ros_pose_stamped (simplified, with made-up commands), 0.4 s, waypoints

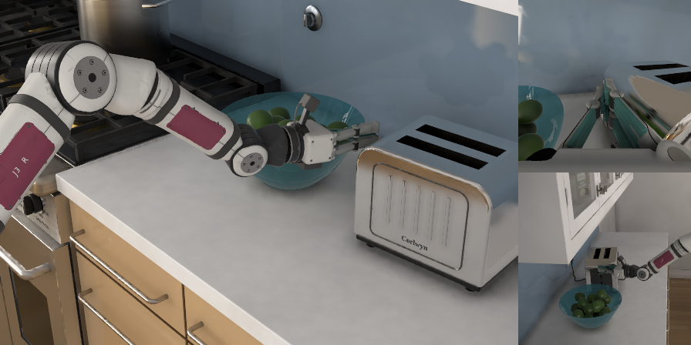R 294 -844 1095, -25 -96 -9, -97 25 5, 0. Camera -642 191 1760, 68 -56 -47, -65 -76 -1
pose: {position: {x: 0.2938, y: -0.8444, z: 1.0946}, orientation: {x: 0.467, y: -0.573, z: 0.397, w: 0.544}}
gripper: {position: 0.0000}

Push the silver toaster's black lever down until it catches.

pose: {position: {x: 0.2933, y: -0.8433, z: 1.0453}, orientation: {x: 0.469, y: -0.574, z: 0.395, w: 0.542}}
